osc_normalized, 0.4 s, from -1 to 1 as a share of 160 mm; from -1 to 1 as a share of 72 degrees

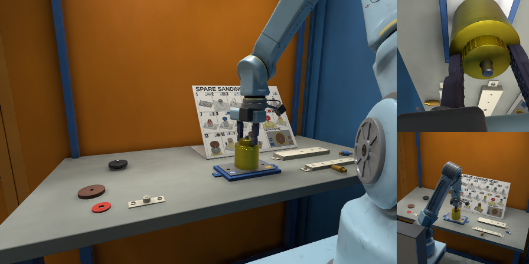R 449 -59 99, 1 0 -100, 96 27 1, 43. Camera -29 265 229, 93 -31 -18, -32 -95 -1

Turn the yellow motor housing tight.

[0.016, 0.106, -0.002, 0.007, 0.000, -0.646, 0.06]
